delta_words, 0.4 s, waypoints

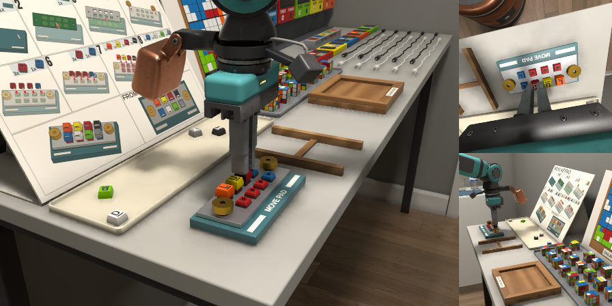R 16 242 527, 0 100 1, -46 0 -89, 9. Camera 293, 0 40 92, 100 1 0

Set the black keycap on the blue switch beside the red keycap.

R left 11 up 19 away 58 tipaway 2 cw 4 tipleft 5 open 15
